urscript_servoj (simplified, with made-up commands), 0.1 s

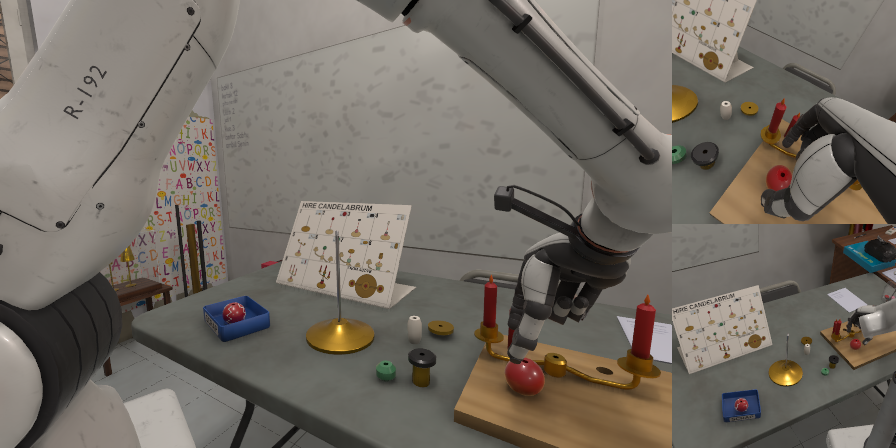R joints 24 25 101 35 62 -96, 632 -70 119, -12 26 -96, 88 48 2, 51, tips 21 16 176, 22 116 178, 9 62 105, -14 57 94, -31 56 84. Torso joints 419. Base. Camera 127 -311 378, 57 81 -16, 81 -58 -3
servoj([0.4162, 0.4423, 1.7585, 0.6096, 1.0854, -1.6703])
rq_move(159)
set_thumb([0.021, 0.016, 0.176])
set_index([0.022, 0.116, 0.178])
set_middle([0.009, 0.062, 0.105])
set_ring([-0.014, 0.057, 0.094])
set_little([-0.031, 0.056, 0.084])
set_torso([0.419])
set_base([0.000, 0.000, 0.0000])

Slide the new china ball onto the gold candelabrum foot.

servoj([0.4167, 0.4796, 1.7296, 0.6297, 1.0584, -1.6727])
set_thumb([0.022, 0.016, 0.176])
set_little([-0.030, 0.056, 0.084])
set_base([0.000, 0.000, 0.0001])
